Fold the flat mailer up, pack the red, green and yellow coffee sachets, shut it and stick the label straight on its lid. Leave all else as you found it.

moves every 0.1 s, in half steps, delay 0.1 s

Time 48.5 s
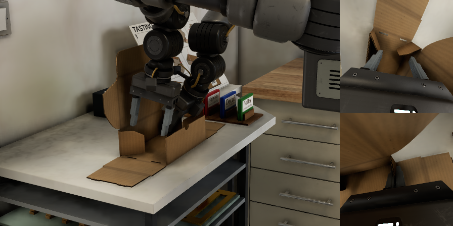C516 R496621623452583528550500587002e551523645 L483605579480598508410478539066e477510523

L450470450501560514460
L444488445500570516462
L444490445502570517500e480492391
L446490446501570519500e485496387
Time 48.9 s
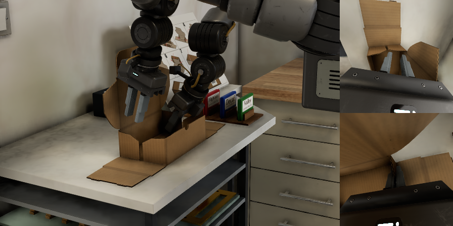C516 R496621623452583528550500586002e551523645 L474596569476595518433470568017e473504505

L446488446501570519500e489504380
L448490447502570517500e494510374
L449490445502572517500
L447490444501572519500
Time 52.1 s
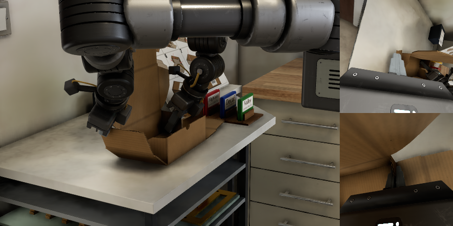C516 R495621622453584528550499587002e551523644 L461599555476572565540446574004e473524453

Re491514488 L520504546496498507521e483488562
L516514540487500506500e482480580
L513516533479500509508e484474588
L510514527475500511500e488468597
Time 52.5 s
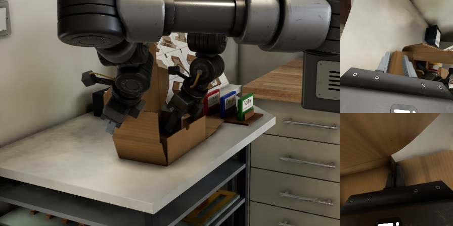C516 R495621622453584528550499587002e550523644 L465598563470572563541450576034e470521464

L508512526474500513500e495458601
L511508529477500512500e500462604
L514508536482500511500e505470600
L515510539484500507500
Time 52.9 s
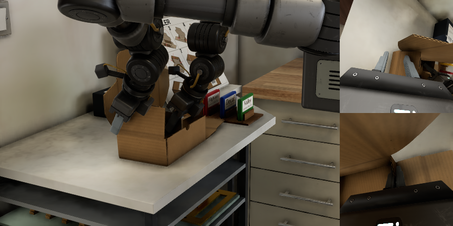C516 R495621622453584528550499587002e550522644 L468600568464578551545466583042e469514483

L512512535487500506500
L513516533488500505500
L511524532491500504500
L510532527491500504500
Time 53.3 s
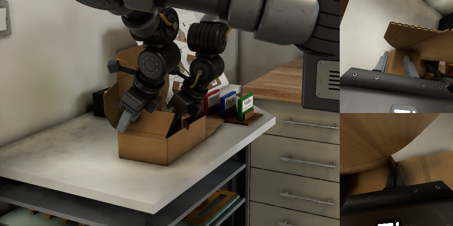C516 R495621622453584528550499587002e550522644 L471602575460580544546476585042e470511501

L507536520491500504494
L504538514487500506500
L499538506483500506491
L499542506482500508500
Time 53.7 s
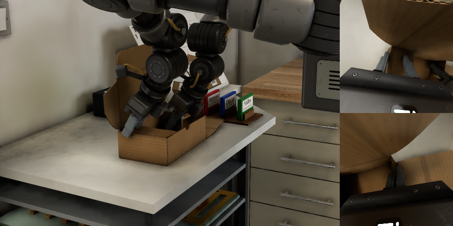C516 R495621622453584528550499587002e550522644 L473607578456581538547484587037e473513512

L500546507483500506496
L499550506486500504500e515522546
L499548506490502501490e510524531
L496536502
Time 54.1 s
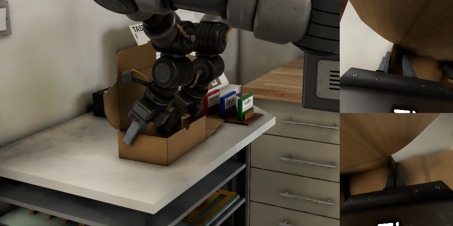C516 R495621622453584528550499586002e550523644 L473613578451582528547498588032e477515523

L497522501499500497490
L495512497
L493506496499500497490
L492502493
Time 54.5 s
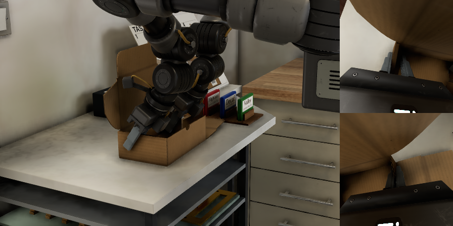C516 R496621622453584528550499586002e550523644 L472616577450582527547500588022e477517524

L492498493
L492498493
L493498496
hold
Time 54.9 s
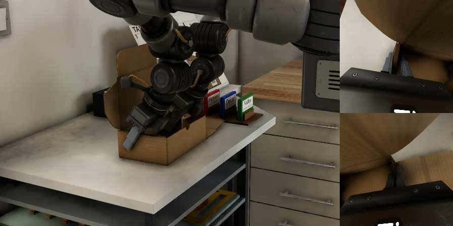C516 R496621622453584528550500586002e551522644 L472615576451583528548498588018e476516522

hold
L493500496497500501495
hold
hold
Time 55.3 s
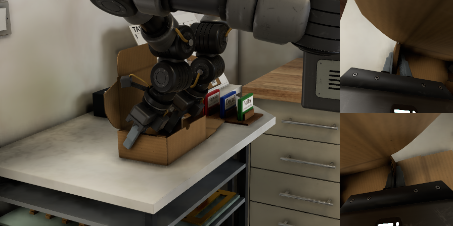C516 R496621622453584528550500587002e551522644 L472615576451583528548499588017e476516521

hold
hold
L497502501500500500500
hold
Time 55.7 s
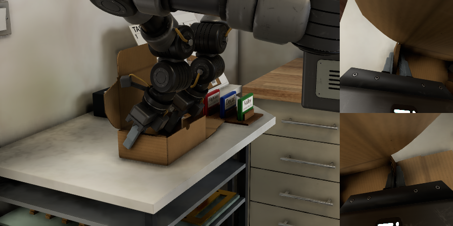C516 R496621622453584528550500587002e551522644 L472615576451583528548499588016e476516521

hold
hold
L496502502500500500500
hold
hold
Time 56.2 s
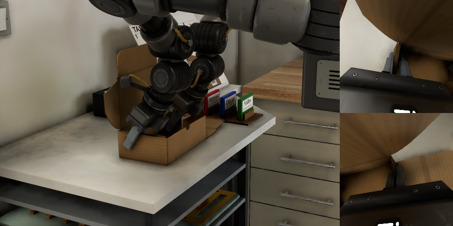C516 R496621622453584528550499587002e550522644 L472615576451583528548498588016e475516521

hold
hold
L498502503500500500510
hold
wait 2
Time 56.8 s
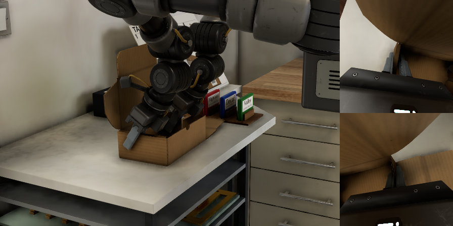C516 R496621622453584528550499587002e550522644 L472615576452583529548498588018e475517521

hold
L496504500
L498508503496500500504
L500516512495500501500
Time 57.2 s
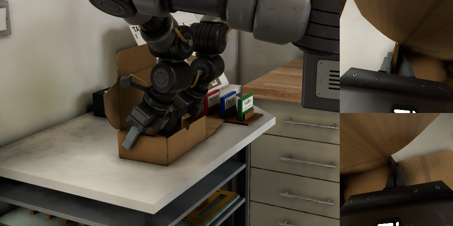C516 R496621622453584528550499587002e550522644 L472615576451583529548498588026e475516521

L503518515497500501492
L497514505
L493504496500500500490
L493498496500500500490
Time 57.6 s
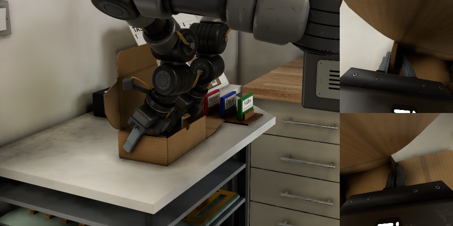C516 R496621622453584528550499587002e550522644 L473617577451583527548500588028e476518524

L495494497498500499490
L493490496
L495490497
L494492499
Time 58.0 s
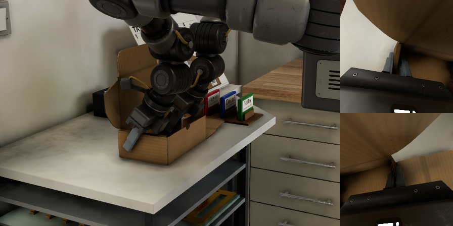C516 R496621622453584528550500587002e551522645 L472616576451583527547499588016e476517522

hold
hold
hold
R500512504
R500502504507500500532
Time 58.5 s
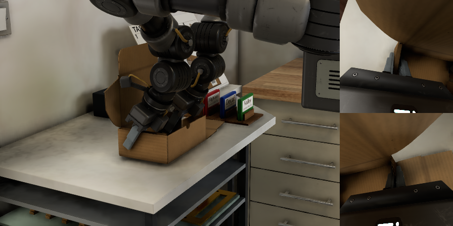C516 R496621622452584527550501587003e551522645 L472615576451583527548500588014e476517522

R500500504
hold
hold
hold
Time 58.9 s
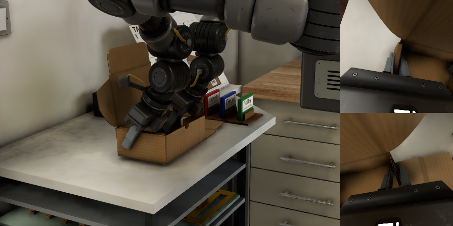C516 R495620623453583528550499587026e551522645 L471615576451583526547500588014e476516521

hold
R501498498
R509474492
R520446486 L501500498
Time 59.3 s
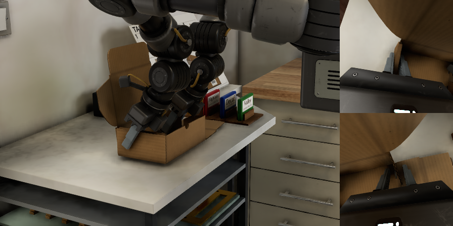C516 R496620623453583529550498587035e550522644 L471615576451583526547500588014e476516522

R530424485
R536422491498500499465 L503498499500500500493
R538432522489498498500 L502500501
R535446560478498499500e590456603
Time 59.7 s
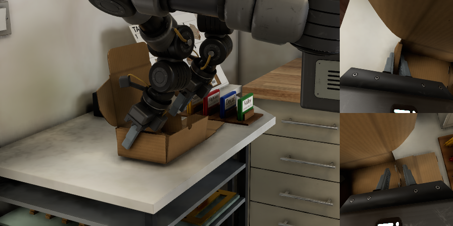C516 R502606620452583528549499587035e552512644 L471615575451583526547500588013e476516522

R534458589469496498500
R532464600467494497500
R531466601466494499500
R530466600466494499500 L501502498500500500504
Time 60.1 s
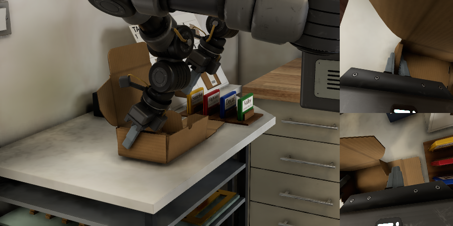C516 R508597637453588510547516587000e574506667 L471615576451583527548500588011e476516521

R529466598466494499500 L499514497e495524497
R527468592469496498500 L499526497e491542492
R518478561478498499500 L498532499e492542493
R505492524491498499500 L498532499
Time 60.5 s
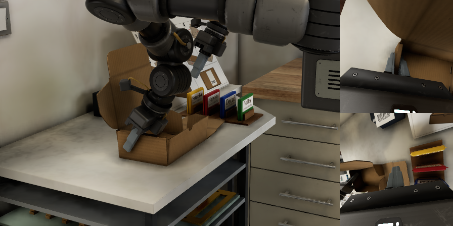C516 R514590656453588488544535583000e600509682 L472617576451583527548499588010e475520520

L498540499
L498542499
L497540498
L496536500501500503490
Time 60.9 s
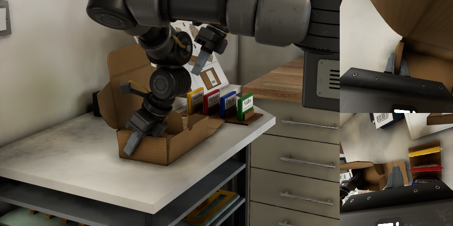C516 R515590657453587487544536583000e603510683 L472619576452584526547499588010e474522520

hold
hold
hold
hold
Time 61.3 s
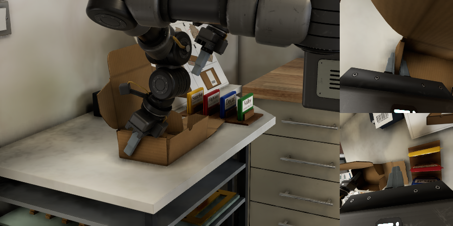C516 R515590657453587487544536582000e603510683 L472619576453584526547499588009e474523519

hold
hold
hold
R489504503
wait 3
L495514501
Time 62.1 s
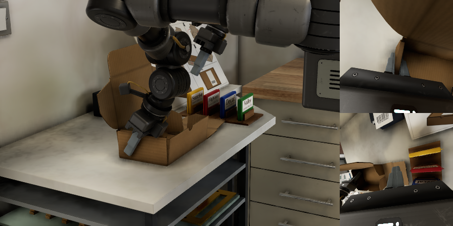C516 R515590657453587487544536582000e603510683 L472619576453584526547499588009e474523519

L495496501
L495494501
L497494501
hold
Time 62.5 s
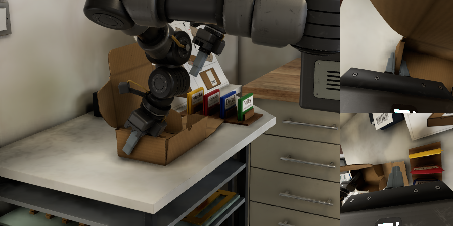C516 R514591658454588486544536582000e603510683 L471619576452584526547500588009e474522520

L500498500501500503517
L500500500500500500500
hold
hold
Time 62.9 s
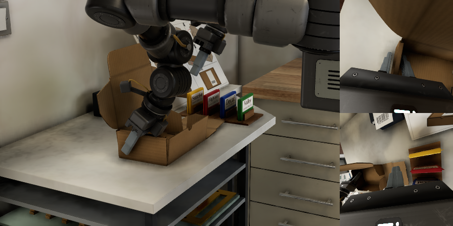C516 R514590657454588487544536582000e603510683 L472618576451583527547500588026e474522520

L499502502500500500505
L504498509
L507496516501500503492
L505496512
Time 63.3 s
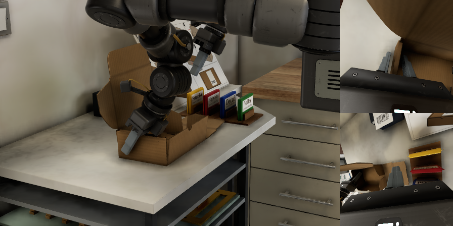C516 R514590657454588487544536582000e603510683 L472618577452583527547500588031e474522520

L499498502500500500488
L497496494
L494492490500500500491
L496490491
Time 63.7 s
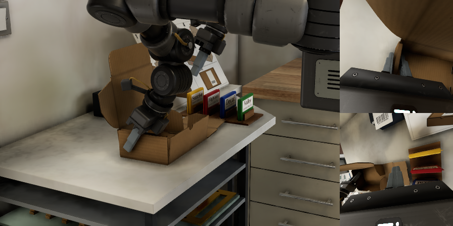C516 R514590657454588486544536582000e603510683 L472617577451583527547500588011e475521521

L495488493
hold
L499494497500500500497
hold
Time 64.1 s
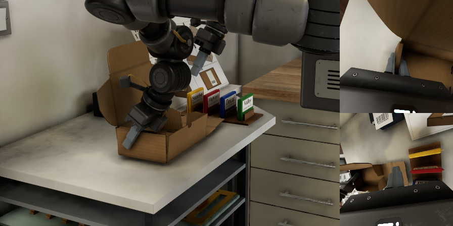C516 R514590657454588486544536582000e603510683 L471615576451583526548500588009e474520520

hold
hold
L500514500
L500528500
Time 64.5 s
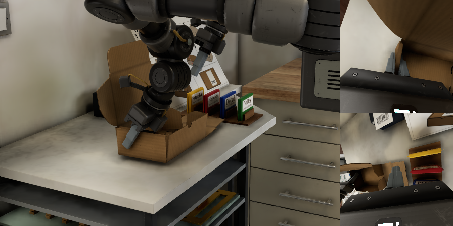C516 R514590657454588487544536582000e603510683 L471615576451583526548500588009e474519520

L501532498
L501532498
L501544498
L501548498499500497503
